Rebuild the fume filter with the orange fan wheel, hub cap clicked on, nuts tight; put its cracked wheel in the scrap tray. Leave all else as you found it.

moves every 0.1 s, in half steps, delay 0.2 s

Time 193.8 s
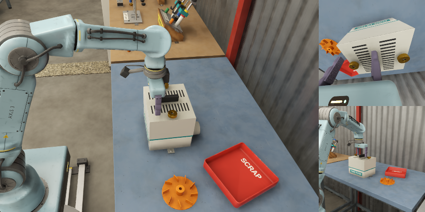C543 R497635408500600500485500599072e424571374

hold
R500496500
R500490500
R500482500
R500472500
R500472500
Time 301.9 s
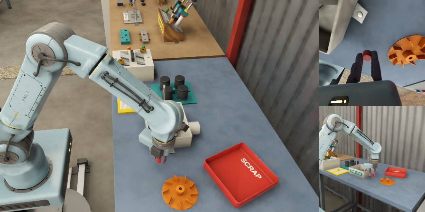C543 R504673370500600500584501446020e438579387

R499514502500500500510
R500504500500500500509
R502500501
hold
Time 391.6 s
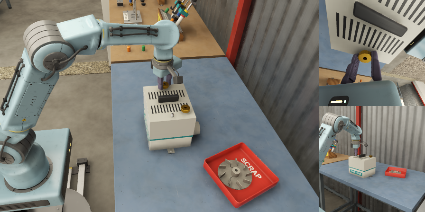C543 R503639427501600500428500431029e434577385

R496500500500514500500
R495500504500552500500
R495500508500588500500
R495500511500602500500
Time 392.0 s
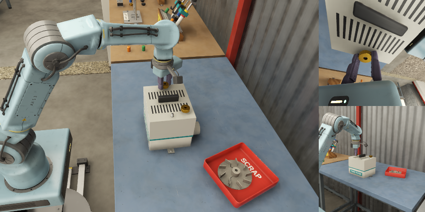C543 R503639427500600500422500438028e434577386

R497500512500604500500
R500500512502604501500
R502500511502602501500
R505500510500600500500
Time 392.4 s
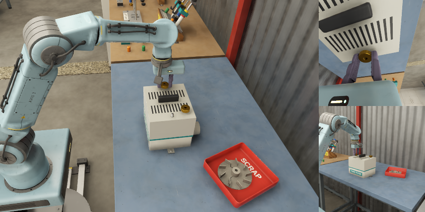C543 R502639430501600500400501509028e432576391

R506500509499604502500
R509500508501602503500
R510500507502604501500
R511500505502604501500
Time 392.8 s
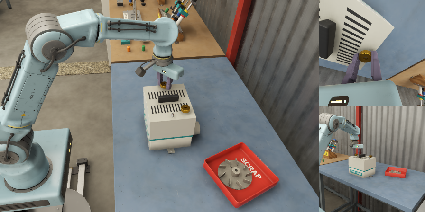C543 R504639433501600500443500582028e432576396

R512500503501608503500
R513500499502608501500
R512500496502608501500
R510500495502608501500
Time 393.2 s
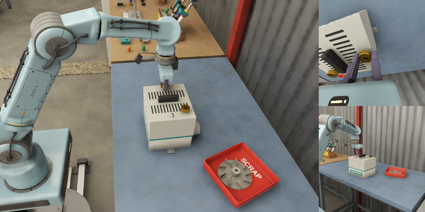C543 R506640433501600500510500600028e432578401

R510500492502608501500
R508500491502608501500
R508500488502606501500
R503500488500606500500
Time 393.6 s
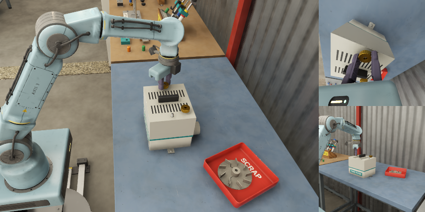C543 R509640432500600500580500560028e433579404

R501500487500606500500e496500507
R499500487500608500500
R497500486500608500500
R496500488500604500500
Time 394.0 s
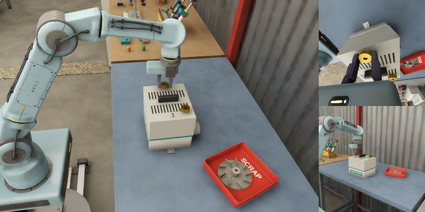C543 R509640429500600500596500473028e431579407

R493500488500608500500
R491500492500608500500
R490500493500604500500
R492500495500586500511
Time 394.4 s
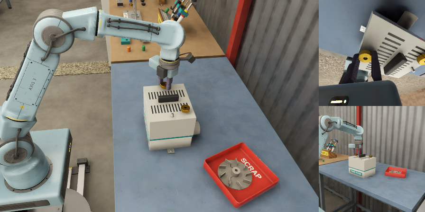C543 R508640426500600500546500411028e428578411

R495500497500546500500
hold
R500500500
hold
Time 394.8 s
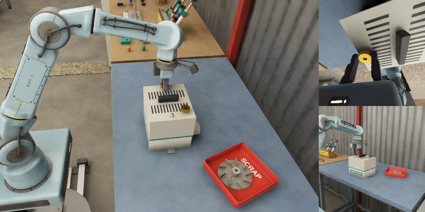C543 R506640426500600500509500400039e427578413

hold
R507500500500456500500
R514500500500412500500
R515500503500396500500
R511500509500394500500
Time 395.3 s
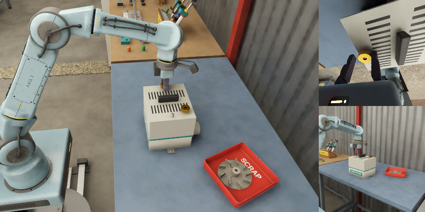C543 R507640426500600500532500405039e428578411

R510500514500392500500
R507502514500390500500
R505500515500392500500
R501500517500392500500
